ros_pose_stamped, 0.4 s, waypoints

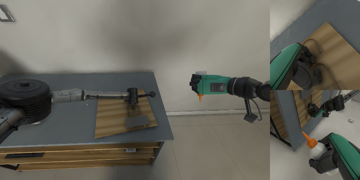R 524 -290 224, 90 -10 -43, 2 98 -20, 4, tips 15 33 123, 21 54 124, 4 49 123, -13 51 121, -27 63 109. L 578 15 3, 1 1 -100, -98 -18 -1, 8, tips 18 -30 106, 18 -63 107, 6 -43 75, -10 -40 67, -21 -39 60. Base. Head 0 34. Camera 154 0 526, 73 0 -68, 0 -100 0
right_pose: {position: {x: 0.5242, y: -0.2901, z: 0.2237}, orientation: {x: -0.046, y: 0.843, z: -0.090, w: 0.528}}
right_gripper: {position: 0.0043}
right_thumb: {thumb_x: 0.0150, thumb_y: 0.0326, thumb_z: 0.1234}
right_index: {index_x: 0.0213, index_y: 0.0543, index_z: 0.1237}
right_middle: {middle_x: 0.0042, middle_y: 0.0495, middle_z: 0.1229}
right_ring: {ring_x: -0.0126, ring_y: 0.0512, ring_z: 0.1215}
right_little: {little_x: -0.0275, little_y: 0.0631, little_z: 0.1088}
left_pose: {position: {x: 0.5778, y: 0.0149, z: 0.0032}, orientation: {x: -0.769, y: 0.639, z: -0.001, w: 0.006}}
left_gripper: {position: 0.0082}
left_thumb: {thumb_x: 0.0176, thumb_y: -0.0300, thumb_z: 0.1059}
left_index: {index_x: 0.0178, index_y: -0.0628, index_z: 0.1072}
left_middle: {middle_x: 0.0063, middle_y: -0.0435, middle_z: 0.0745}
left_ring: {ring_x: -0.0100, ring_y: -0.0401, ring_z: 0.0665}
left_little: {little_x: -0.0215, little_y: -0.0393, little_z: 0.0599}
base: {forward: 0.0000, left: 0.0000, turn_left: 0.000}
head: {pan: -0.002, tilt: 0.593}

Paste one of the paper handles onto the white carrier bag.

right_pose: {position: {x: 0.5246, y: -0.2901, z: 0.2238}, orientation: {x: -0.046, y: 0.844, z: -0.090, w: 0.527}}
right_gripper: {position: 0.0000}
right_thumb: {thumb_x: 0.0153, thumb_y: 0.0462, thumb_z: 0.1199}
right_index: {index_x: 0.0208, index_y: 0.0478, index_z: 0.1216}
right_middle: {middle_x: 0.0042, middle_y: 0.0496, middle_z: 0.1225}
right_ring: {ring_x: -0.0127, ring_y: 0.0499, ring_z: 0.1210}
right_little: {little_x: -0.0273, little_y: 0.0611, little_z: 0.1079}
left_pose: {position: {x: 0.5775, y: 0.0150, z: 0.0002}, orientation: {x: -0.769, y: 0.639, z: 0.001, w: 0.005}}
left_gripper: {position: 0.0005}
left_thumb: {thumb_x: 0.0176, thumb_y: -0.0350, thumb_z: 0.1069}
left_index: {index_x: 0.0189, index_y: -0.0572, index_z: 0.1074}
left_middle: {middle_x: 0.0062, middle_y: -0.0437, middle_z: 0.0740}
left_ring: {ring_x: -0.0100, ring_y: -0.0401, ring_z: 0.0666}
left_little: {little_x: -0.0211, little_y: -0.0394, little_z: 0.0591}
base: {forward: 0.0000, left: -0.0001, turn_left: 0.000}
